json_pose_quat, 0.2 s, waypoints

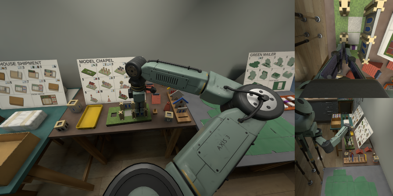R 601 4 930, 0 1 -100, 100 6 0, 6. Base. Head -5 43. Camera 239 -7 1347, 73 -7 -68, -9 -100 0
{"arm": {"position": [0.601, 0.004, 0.930], "rotation": [0.004, -0.685, -0.729, -0.002], "gripper": 0.006}, "base": [0.000, 0.000, 0.000], "head": [-0.089, 0.746]}

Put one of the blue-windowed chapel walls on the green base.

{"arm": {"position": [0.601, 0.004, 0.929], "gripper": 0.021}}
